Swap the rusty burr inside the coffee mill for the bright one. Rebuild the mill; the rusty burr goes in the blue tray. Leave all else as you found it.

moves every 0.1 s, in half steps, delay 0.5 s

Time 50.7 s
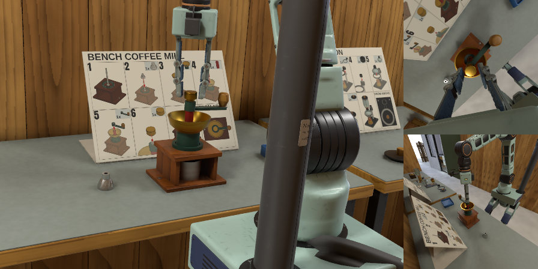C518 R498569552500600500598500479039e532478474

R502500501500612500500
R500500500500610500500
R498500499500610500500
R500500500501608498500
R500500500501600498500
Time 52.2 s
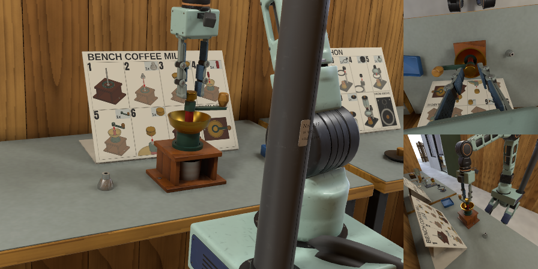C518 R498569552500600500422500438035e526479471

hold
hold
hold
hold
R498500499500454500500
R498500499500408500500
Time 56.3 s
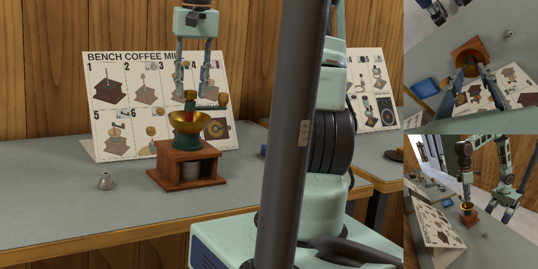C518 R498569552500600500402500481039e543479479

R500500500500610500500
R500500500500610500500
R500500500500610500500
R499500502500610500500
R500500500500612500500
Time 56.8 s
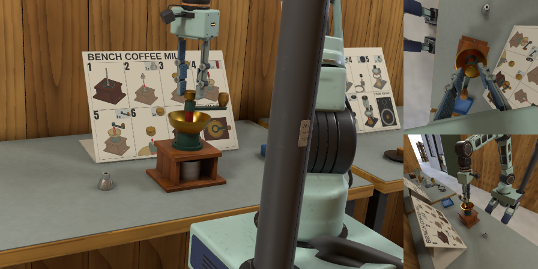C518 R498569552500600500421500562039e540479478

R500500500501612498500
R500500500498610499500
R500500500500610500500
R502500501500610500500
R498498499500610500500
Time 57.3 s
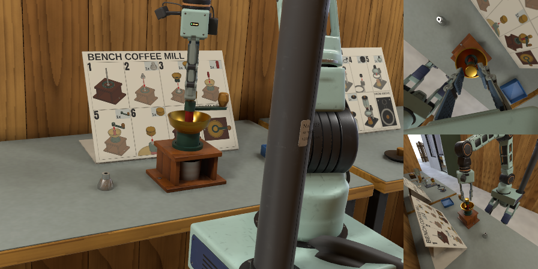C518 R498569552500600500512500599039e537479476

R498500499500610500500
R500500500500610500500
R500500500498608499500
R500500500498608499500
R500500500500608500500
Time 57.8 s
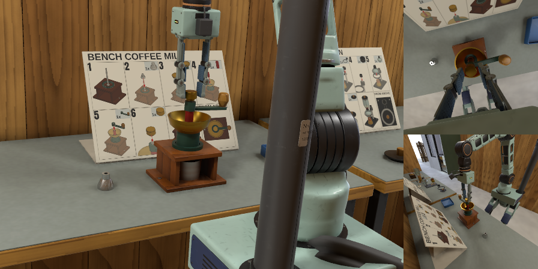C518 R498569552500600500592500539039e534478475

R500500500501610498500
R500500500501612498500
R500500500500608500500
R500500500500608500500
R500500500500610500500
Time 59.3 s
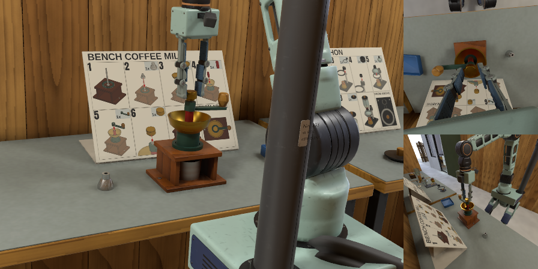C518 R498569552500600500422500438039e526479471

hold
hold
hold
R500500500500500500490
hold
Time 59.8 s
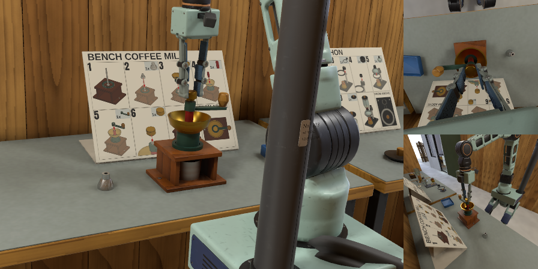C518 R498569552500600500422500438029e526479471

hold
hold
hold
R498500499500454500500
R498500499500408500500
R500500500499388502500
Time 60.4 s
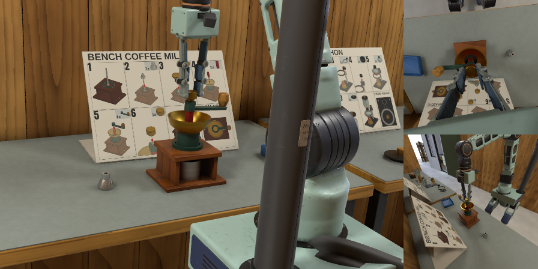C518 R498569552500600500422500438029e526479471

R498500499499388502500
R498500499500390500500
R498500499500388500500
R498500499499390502500
R498500499499392502500
R498500499500390500500
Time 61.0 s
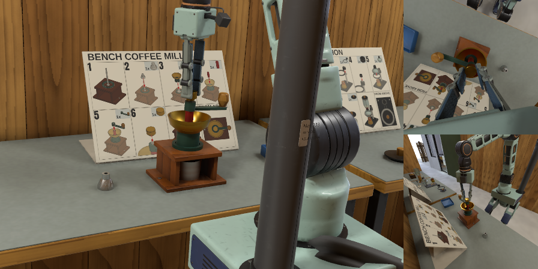C518 R499569552500600500465500406029e528478472

R498500499500388500500
R498500499499390502500
R498500499497390500500
R498500499500388500500
R500500497500388500500
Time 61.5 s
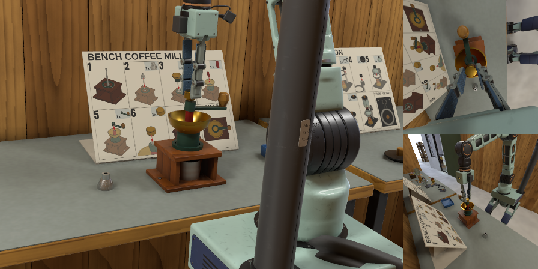C518 R499569552500600501562500422029e530478473

R500500497500390500500
R500500497500390500500
R500500497498390499500
R500500497498388499500
R501500498499392502500
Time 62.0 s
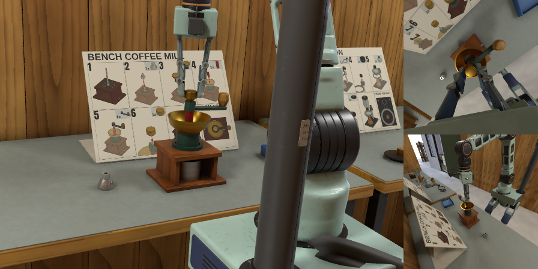C518 R498569552500600500599500515029e533478474

R501500498499390502500
R501500498500388500500e517502510
R500500500500388500500
R500500500500392500500
R500500500500396500500
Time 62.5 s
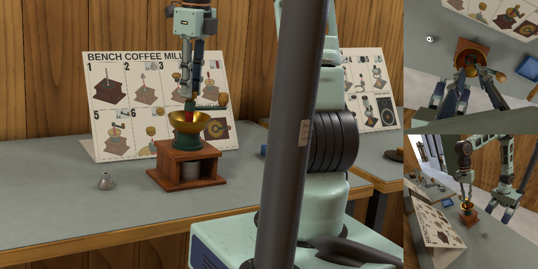C518 R498569552500600500538500593029e536478475

R500500500499436502500
R500500500500476500500
hold
hold
hold
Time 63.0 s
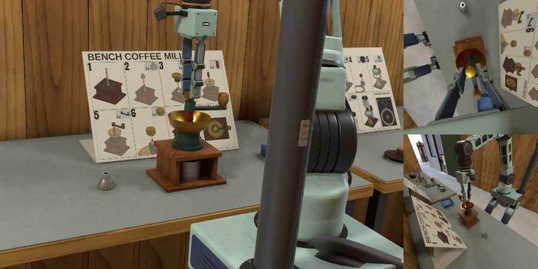C518 R498569552500600500439500580029e539479477

R500496500
R500492500
R500492500
hold
hold
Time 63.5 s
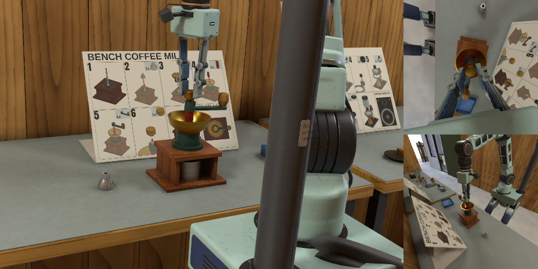C518 R498569552500600500419500559029e540479477

hold
R500486500
R503472502500502500500
R513458512500514500500
R529454525499526502500
R541460542499534502500
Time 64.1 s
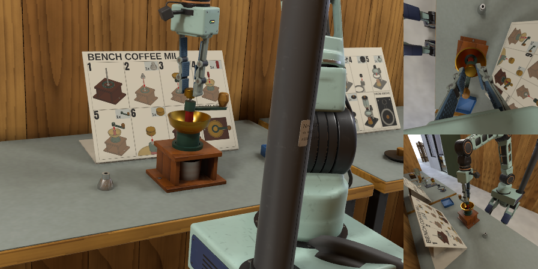C518 R498568552500600500419500559029e540479477

R551474552498536499500
R556490555500536497500
R558500556501538498500
R558512556502538501500
R556524555502536501500
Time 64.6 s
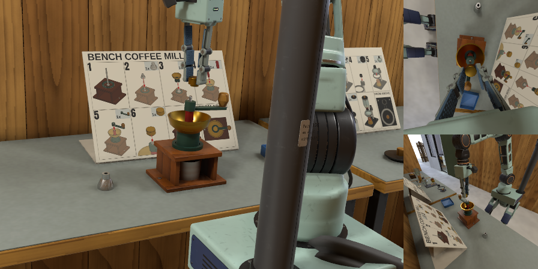C518 R501560555500600500426500567029e541479477

R554536551501538498500
R549546548501538498500
R538556540501536498500
R534564532501536498500
R527572524501538498500
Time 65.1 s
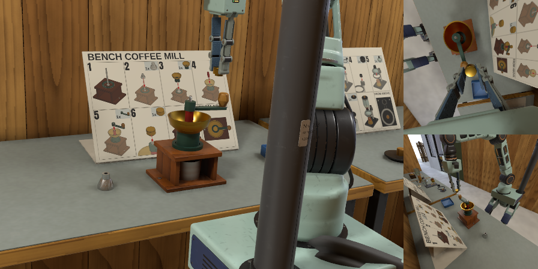C518 R516557569500600499453500588029e543483486

R517576517502536501500
R510580510502536501500
R505580504500538500500
R502580501501536498500
R500582500501536498500
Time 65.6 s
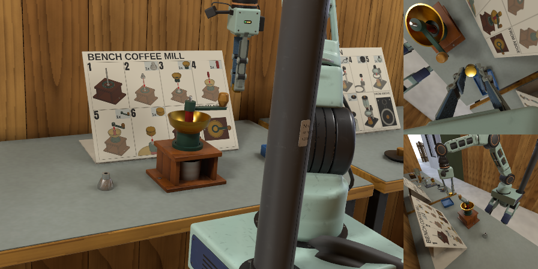C518 R529571581500600499487501599029e545490496

R500582500500538500500
R500578500500536500500
R498574499500532500500
R500564500503528500500
R501546498503518500500
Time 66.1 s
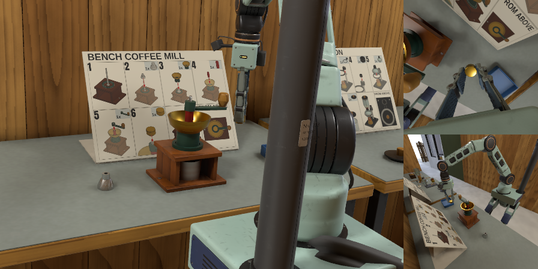C518 R531593584500600500522500598029e544495502

R498524499500506500500
R500508500
hold
hold
hold
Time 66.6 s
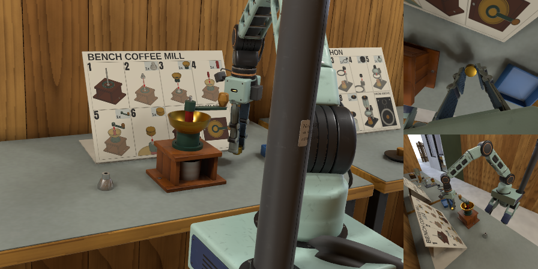C518 R531614584500600500552500586029e541501508

R500502500
R500506500
R500508500
R500510500
R500510500
R500510500
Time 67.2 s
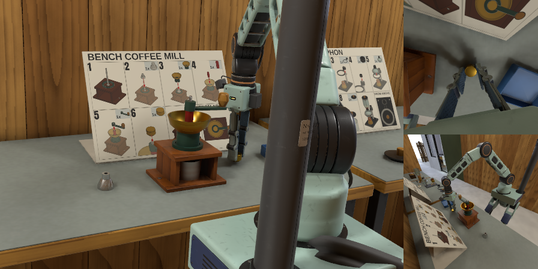C518 R531617584500600500554500584029e541502509

R500500500
hold
hold
hold
hold
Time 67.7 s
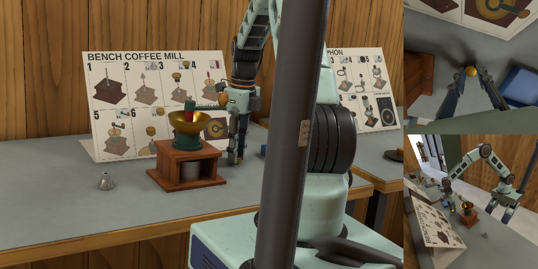C518 R531619584500600500554500584029e541503510

hold
R500500500500500500517
hold
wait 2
R500498500
R500482500
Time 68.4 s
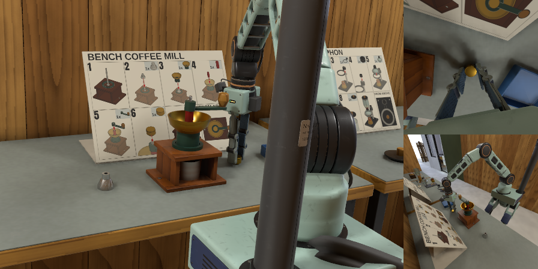C518 R531619584500600500554500584029e541503510

R500466500500502500500
R498456499500516500500
R498452499500530500500
R498450499500536500500
R498450499500538500500
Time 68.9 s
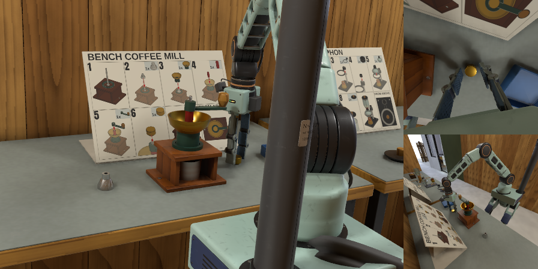C518 R531619584500600500554500584046e541503510

R498450499500538500500
R497448498500538500497
R498448496500538500500
R495450496498538499500
R496450495498538499500
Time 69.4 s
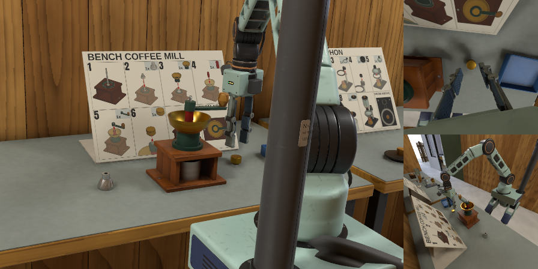C518 R531606584500600500571500570046e540498506

R492450494500538500497
R493448493500538500500
R493450490500538500500
R490452490500538500500
R489452487500538500497
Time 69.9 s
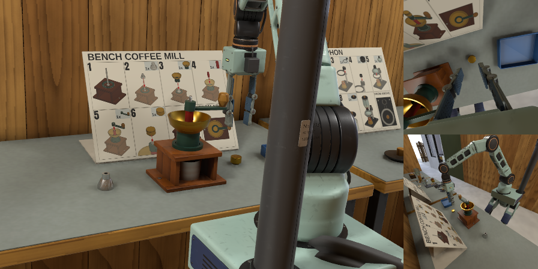C518 R530593583500600500591500541043e537494501

R488452486497538500500
R486454485497536500500
R484456484500536500500
R482458480500538500497
R480460476500538500500
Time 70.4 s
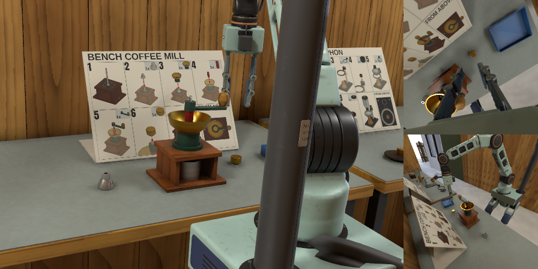C518 R528579580500600501600500505038e535490495

R479464475500538500500
R475468470498538499500
R471472469498538499500
R467480467500538500500
R468486462500538500500
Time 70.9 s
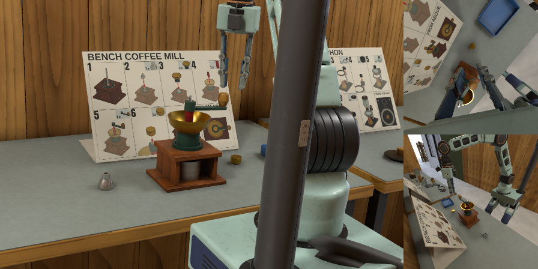C518 R524566576500600500595500470034e533486489

R468496462500536500500
R467506464499536502500
R470516466499538502500
R473522469498536499500
R481522479498528499500
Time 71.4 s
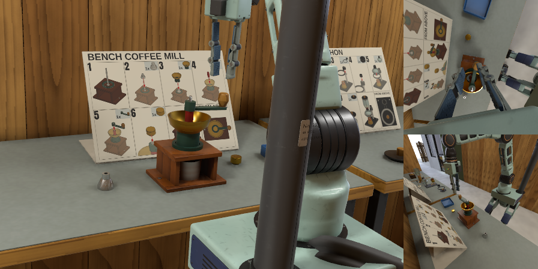C518 R516559567500600501579500438034e531482481

R491520489500520500500
R498512496500510500500
R500504500
hold
hold
